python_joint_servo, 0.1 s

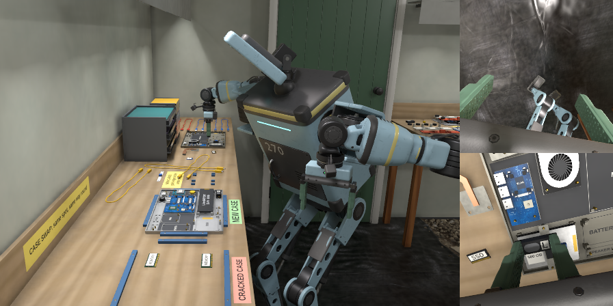R joints 108 143 -97 82 101 -78 -26, -61 -759 74, -1 -1 -100, -59 -81 1, 35. L joints 137 90 -92 135 -80 100 -106, 334 389 153, 0 0 -100, 47 -88 0, 110. Torso joints 363. Base. Camera 1128 1029 591, -57 -77 -28, -80 59 1
right.servo_j([1.892, 2.499, -1.687, 1.436, 1.761, -1.353, -0.460])
right.gripper.move(0.035)
left.servo_j([2.389, 1.565, -1.613, 2.352, -1.395, 1.749, -1.852])
left.gripper.move(0.110)
torso.move(0.363)
base.move(0.000, 0.000, 0.000)

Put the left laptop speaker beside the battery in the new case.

right.servo_j([1.855, 2.496, -1.653, 1.597, 1.760, -1.335, -0.296])
right.gripper.move(0.032)
